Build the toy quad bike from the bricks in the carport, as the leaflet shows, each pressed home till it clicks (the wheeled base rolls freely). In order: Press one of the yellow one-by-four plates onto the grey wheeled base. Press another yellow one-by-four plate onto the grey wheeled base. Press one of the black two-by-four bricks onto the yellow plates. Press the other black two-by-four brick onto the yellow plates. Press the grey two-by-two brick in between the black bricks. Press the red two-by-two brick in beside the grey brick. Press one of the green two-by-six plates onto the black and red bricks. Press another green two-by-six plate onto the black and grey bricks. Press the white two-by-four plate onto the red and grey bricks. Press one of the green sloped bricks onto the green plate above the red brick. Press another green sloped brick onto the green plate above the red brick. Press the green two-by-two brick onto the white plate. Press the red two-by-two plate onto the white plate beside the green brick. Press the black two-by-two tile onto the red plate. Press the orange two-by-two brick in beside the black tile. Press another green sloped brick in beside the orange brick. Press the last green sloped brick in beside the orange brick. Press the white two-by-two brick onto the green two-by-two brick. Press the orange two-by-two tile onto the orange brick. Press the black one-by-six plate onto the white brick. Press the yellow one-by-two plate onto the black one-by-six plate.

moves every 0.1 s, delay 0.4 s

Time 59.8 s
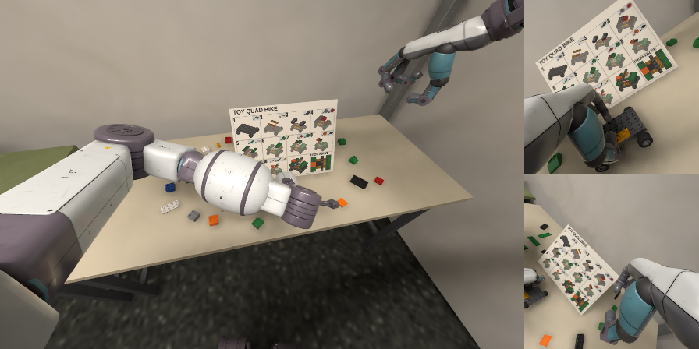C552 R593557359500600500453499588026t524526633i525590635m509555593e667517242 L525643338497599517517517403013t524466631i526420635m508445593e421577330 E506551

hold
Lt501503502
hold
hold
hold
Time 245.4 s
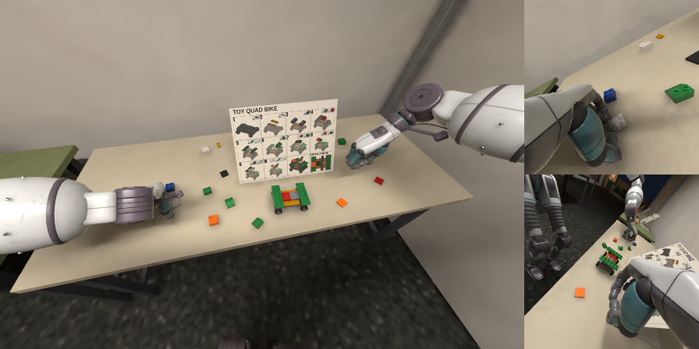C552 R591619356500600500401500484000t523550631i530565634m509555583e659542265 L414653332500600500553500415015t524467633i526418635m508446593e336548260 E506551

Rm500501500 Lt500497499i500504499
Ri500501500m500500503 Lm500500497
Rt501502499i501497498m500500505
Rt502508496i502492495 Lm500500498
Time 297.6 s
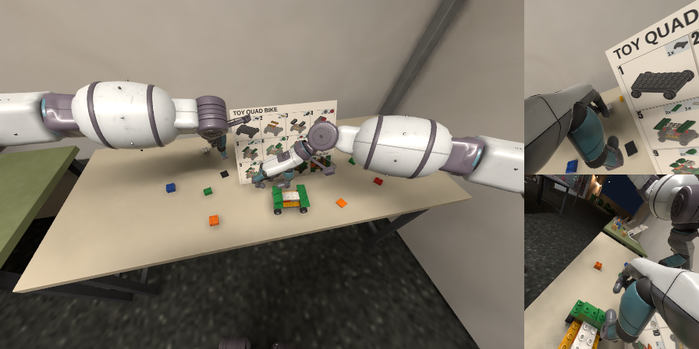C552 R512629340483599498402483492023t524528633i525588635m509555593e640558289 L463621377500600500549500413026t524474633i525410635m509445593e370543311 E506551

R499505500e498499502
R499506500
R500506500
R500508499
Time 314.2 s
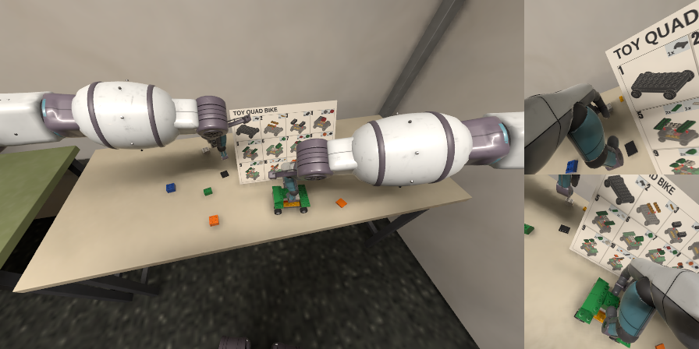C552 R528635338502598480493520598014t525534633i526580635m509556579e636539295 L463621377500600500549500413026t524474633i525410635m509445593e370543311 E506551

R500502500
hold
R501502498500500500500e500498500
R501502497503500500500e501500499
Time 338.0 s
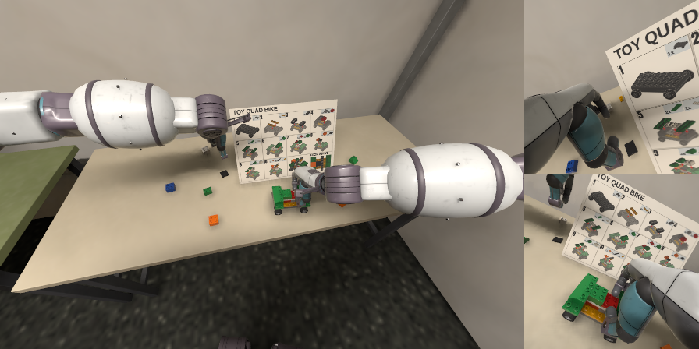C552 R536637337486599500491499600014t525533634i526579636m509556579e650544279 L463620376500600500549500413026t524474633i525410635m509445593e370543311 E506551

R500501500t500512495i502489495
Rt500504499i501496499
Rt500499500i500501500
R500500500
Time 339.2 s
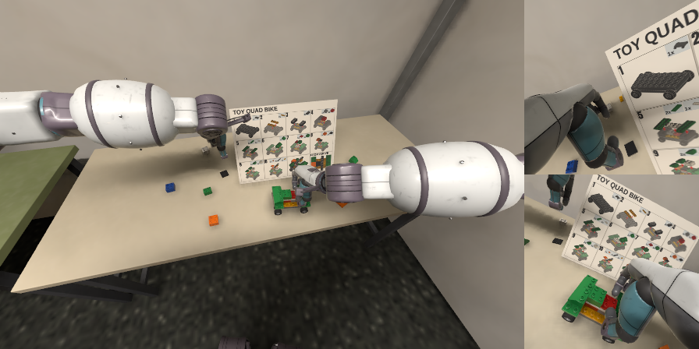C552 R536635337487599500492499600017t525531634i526582636m509555580e651544279 L463620376500600500549500413026t524474633i525410635m509445593e370543310 E506551

R498498507506501496500e492499510
R498499507506500496500e492501509
R498498507506500496500e493502508
R499499505505501497500e495503506
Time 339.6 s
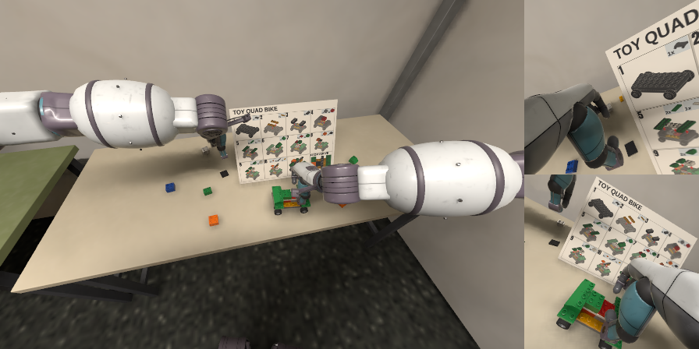C552 R536633340491599507492492599023t524528633i525588635m509553591e649544281 L463620376500600500549500413026t524474633i525410635m509445593e370543310 E506551

R499499503
R500500501501500499500
hold
hold
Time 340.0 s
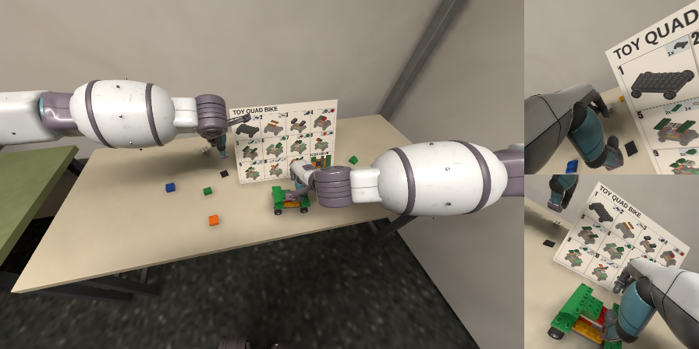C552 R535633344497599515492485598023t524528633i525588635m509554592e646545284 L463620376500600500549500413026t524474633i525410635m509445593e370543310 E506551

R500502501
R500505502500499500500
R500506501
R500506500
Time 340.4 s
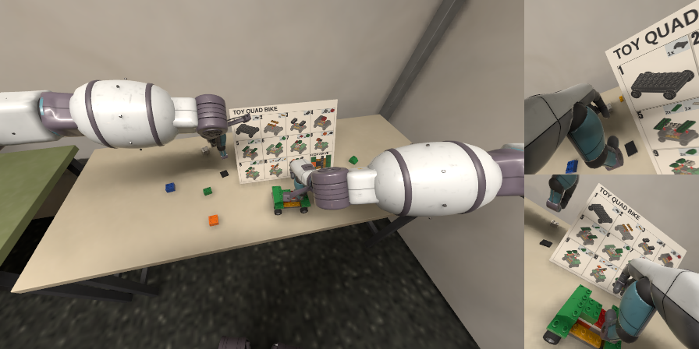C552 R535632344499598517492482598023t524528633i525588635m509554592e645545285 L463620376500600500549500413026t524474633i525410635m509445593e370543310 E506551

R500507500
R500509500
R500511500
R501512501
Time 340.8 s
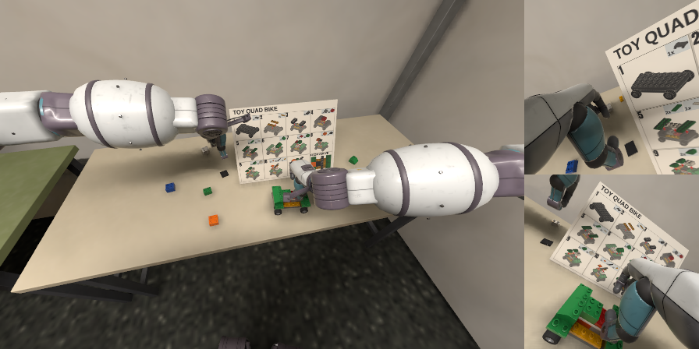C552 R535634345498598517491483598023t524528633i525588635m509554592e645546285 L463620376500600500549500413026t524474633i525410635m509445593e370543310 E506551

R501514501
R502516501t501498503
Rt501497504
R502516502
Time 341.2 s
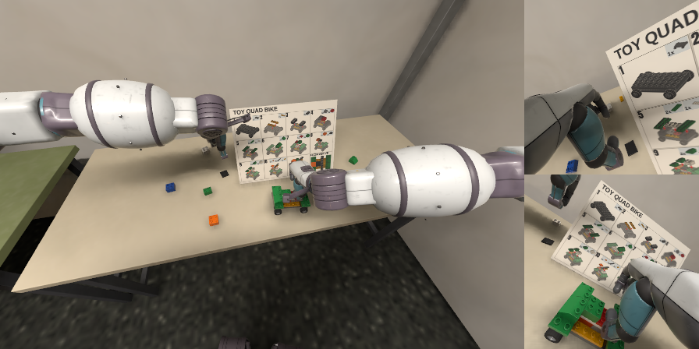C552 R535635345498599517491483598021t524530631i525588635m509554592e645547286 L463620376500600501549500413026t524474633i525410635m509445593e370543311 E506551

Rt501495505
R502515502
R503513502t502494506
R503510502e500506499
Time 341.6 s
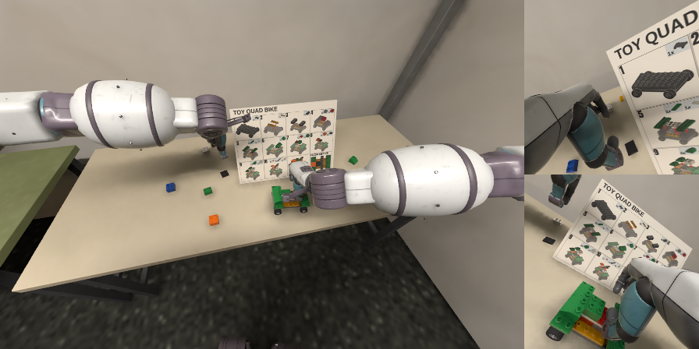C552 R535635345498599515491484598020t523531630i525588635m509554592e645547287 L463620377500600501549500413026t524474633i525410635m509445593e370543311 E506551

R502507502t502493506
R501505501
R501503501t501493505
R501502500
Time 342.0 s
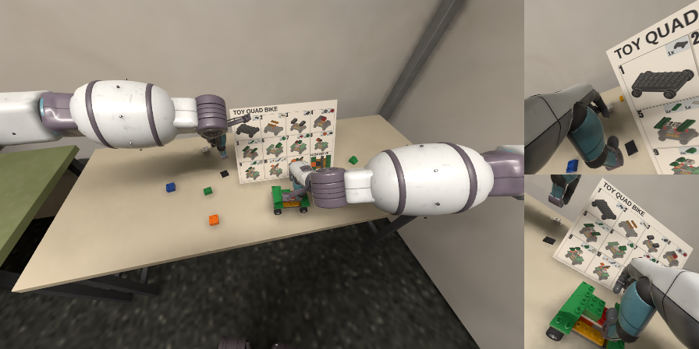C552 R535635345498599515491485598021t524530631i525588635m509554592e645547287 L463620377500600501549500413026t524474633i525410635m509445593e370543311 E506551

Rt501494504
hold
R501504499t501495502
hold
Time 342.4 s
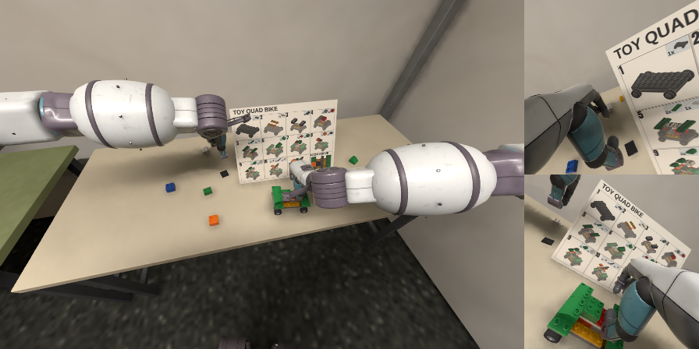C552 R535634345499599516491484598022t525529634i525588635m509554592e645546286 L463620376500600500549500413026t524474633i525410635m509445593e370543311 E506551

Rt500495501
Rt500495501
R500503499t500493500i500502500 L500504499
R500500499500500500500 L500513495
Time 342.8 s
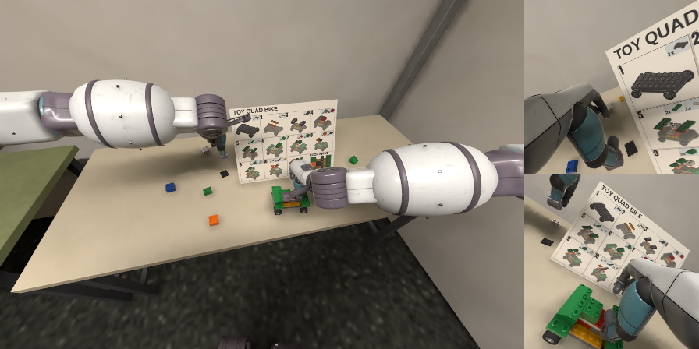C552 R535634345499599517491483598023t525528636i525588635m509554592e645546286 L463620376500600500549500413026t524474633i525410635m509445593e370543311 E506551

R500496500t500494500 L501525490
R500491500 L501535485
R502486502500499500500t499501499e503489498 L501539485e502517499
R510482505499497499500t500504499e509481490 L501539488e503515501
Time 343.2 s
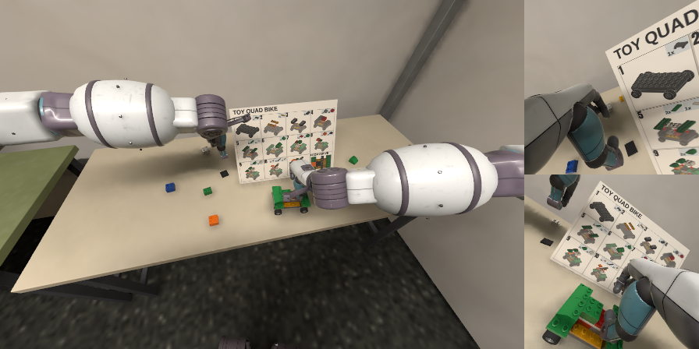C552 R535634345499599517491483598025t525527635i525588635m509554592e645546285 L463620376500600500549500413026t524474633i525410635m509445593e370543310 E506551

R522480510499495499500t500505499e517477479 L501535493e504514502
R537485515498492499500t500503499e527477466 L500528496
R548491518497489498500e528479460 L500519498
R552493521497487498500e525479460 L501509500500500500500
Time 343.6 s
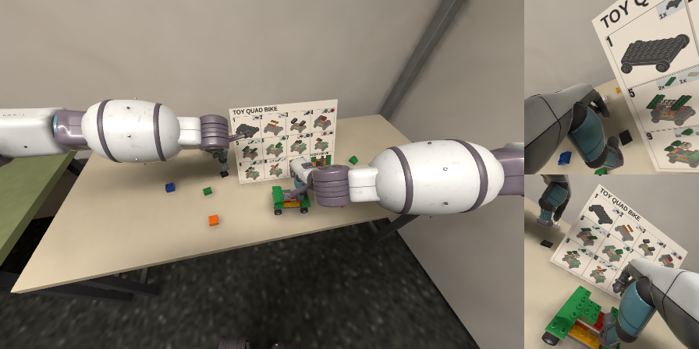C552 R535631345498599517491483598031t525521635i525590635m509554592e646544285 L463633371500600500549500413026t524474633i525410635m509445593e370549310 E506551

R552495523496487499500e520480465
R551496526496488499500e514479473 Le500501500
R550497528497488499500e510486480
R548497531497489499500e508499484
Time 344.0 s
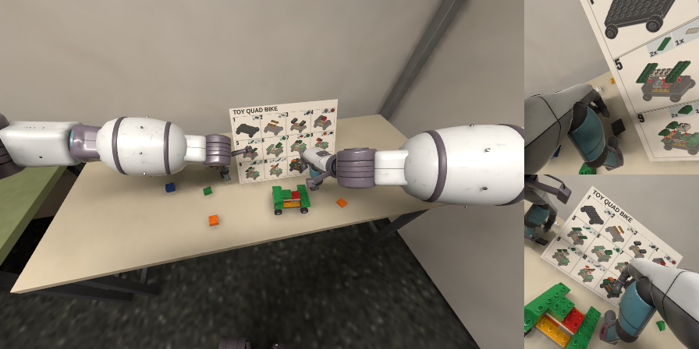C552 R548624350500599514480486597026t525526633i525590635m509554592e654535273 L463644369500600500549500413026t524474633i525410635m509445593e372554310 E506551

R547498532497490499500e504500493
R546497535498490499500e501502498
R544499536498490499500e498506505
R543496538498491499500
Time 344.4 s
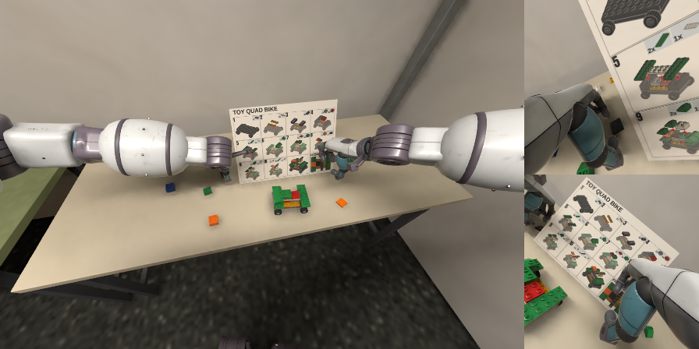C552 R569622360500600509462491592026t524526633i525590635m509554592e661527262 L463645369500600500549500413026t524474633i525410635m509445593e372555311 E506551

R542498537497491499500
R542498537498491499500
R540499536498492499500
R537499533498492499500
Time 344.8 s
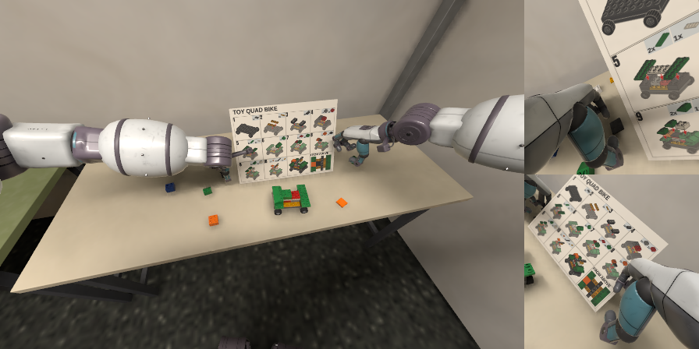C552 R588622374500600506449495586026t524526633i525590635m509554592e661529260 L463645369500600500549500413026t524474633i525410635m509445593e372555311 E506551

R531498529499493499500e488511520
R523499521499495499500e490507515
R514499513e493503511
R507500505500499500500e497502505
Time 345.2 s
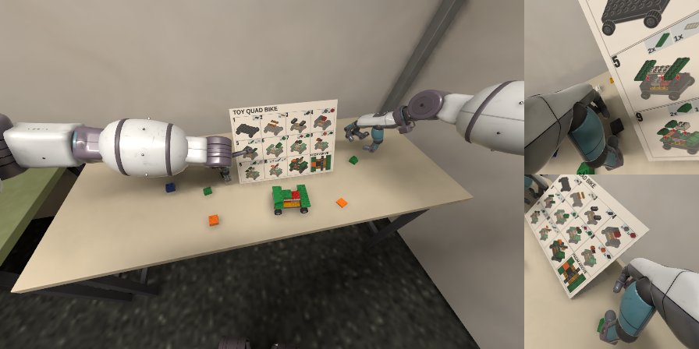C552 R605621388500600502438498579026t524526633i525590635m509554592e658534267 L463645369500600500549500413026t524474633i525410635m509445593e372555311 E506551

hold
R500500500
R499500500500500499500
hold
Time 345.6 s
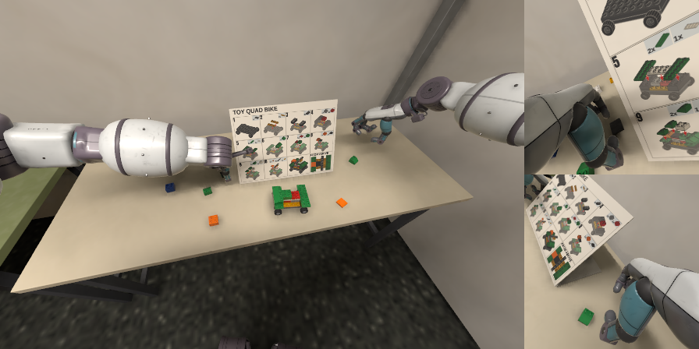C552 R615620397500600500433500574026t524526633i525590635m509554592e654538273 L463645369500600500549500413026t524474633i525410635m509445593e372555310 E506551

hold
L496507506500501500500
L493514511
L492518511500501500500
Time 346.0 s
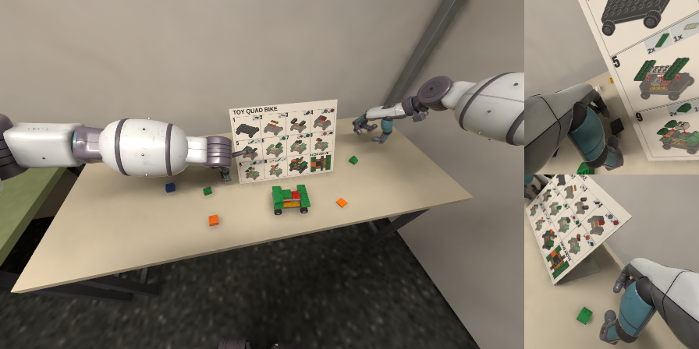C552 R616620398500600500432500573026t524526633i525590635m509554592e654538274 L463645369500600500549500413026t524474633i525410635m509445593e372555311 E506551

L495516508
L498514504500501500500
L500512501e503503502
L500508499
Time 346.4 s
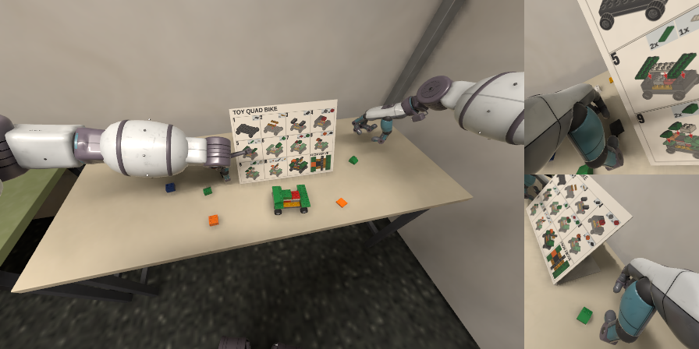C552 R615620398500600500432500573026t524526633i525590635m509554592e654538274 L461648371500600500548500412026t524474633i525410635m509445593e372556310 E506551

hold
L500502499
hold
Lt500498500i500501501
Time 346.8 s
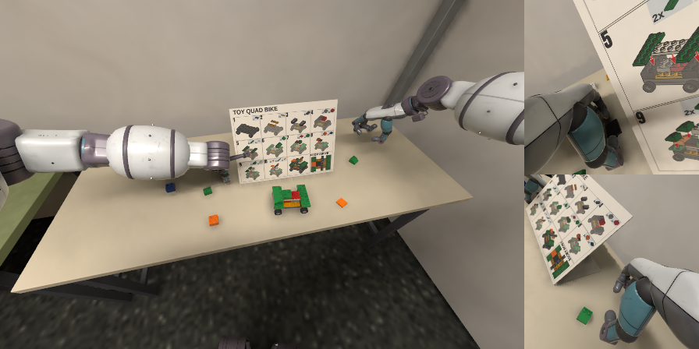C552 R615620398500600500432500573026t524526633i525590635m509554592e654538274 L460654373500600500547500412026t524474633i525410635m509445593e372558310 E506551

Lt500495500i500504501
hold
Lt500496500i501504501
Li501504501
Lt500498500i501504500
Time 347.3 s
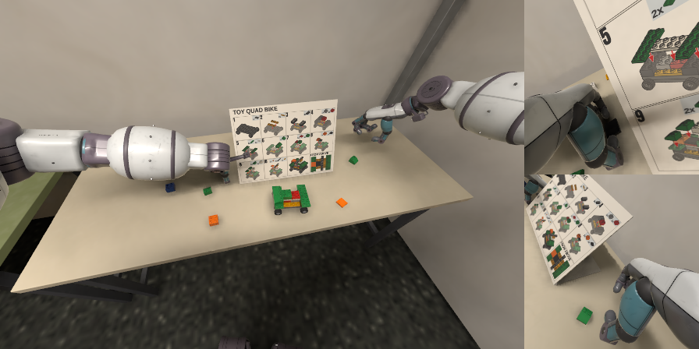C552 R615620398500600500432500573026t524526633i525590635m509554592e654538274 L460654374500600501547501412025t524473633i525411634m509445593e372558311 E506551

Lt500498500i500505500
Lt500497500i500504500
Li500504501
Lt500500499i500501500
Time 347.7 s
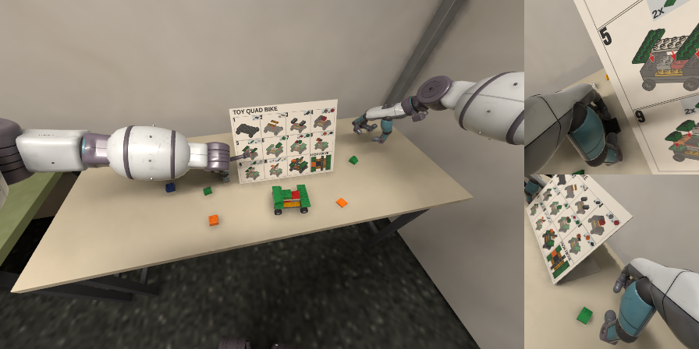C552 R615620398500600500432500573026t524526633i525590635m509554592e654538274 L460654374500600501547501412017t525468633i526416635m509445593e372558311 E506551

Lt500499499i500502499m500501498
Lt500497499i501503499m500501497
Lm500500497
Lm500500497
hold
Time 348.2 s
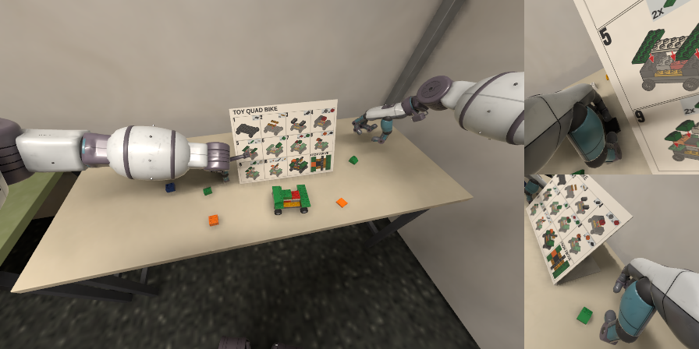C552 R615620398500600500432500573026t524526633i525590635m509554592e654538274 L460654374500600500547500412014t524467633i526419635m509445593e372558311 E506551

hold
hold
hold
hold
hold
